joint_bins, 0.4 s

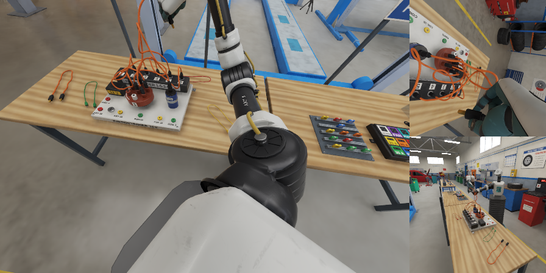R joints 62 53 95 71 -104 -83, 544 -485 385, 67 -34 -65, 24 94 -25, 3, tips 14 34 124, 16 59 125, 7 45 63, -10 42 56, -22 42 51. Torso joints 295. Base. Head -52 55. Camera 70 -63 579, 29 -45 -85, -79 -61 6

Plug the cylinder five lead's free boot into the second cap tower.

167 49 105 6 124 154 0 129 128 127 128 128 128 128 128 128 128 128 128 128 128 128 128 128 128 128 128 128
